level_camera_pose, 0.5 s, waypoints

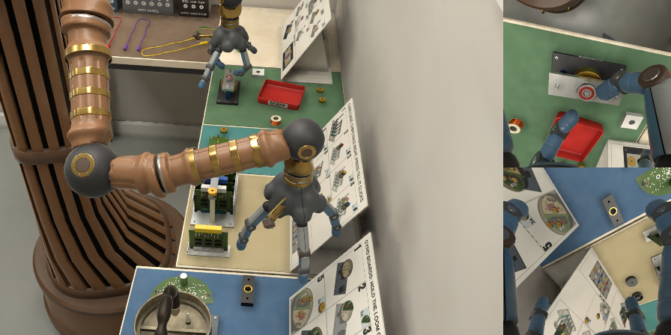R 129 960 832, 0 100 0, -21 0 98, 195, tips 0 -110 179, 109 0 179, 0 109 179, -109 0 179. L -29 1079 1685, 0 100 0, -80 0 60, 40, tips 0 29 162, 146 0 158, 0 -30 163, -146 0 158. Base. Camera 1973, 3 67 74, 100 -5 0
R532740458500600500479500598195t500500500i500500500m500500500r500500500 L493770671500600500420500560040t500500500i500500500m500500500r500500500 B500500500

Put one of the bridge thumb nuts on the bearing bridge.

L493768671500600500420500560083t500532517i484500512m500466517r516500512
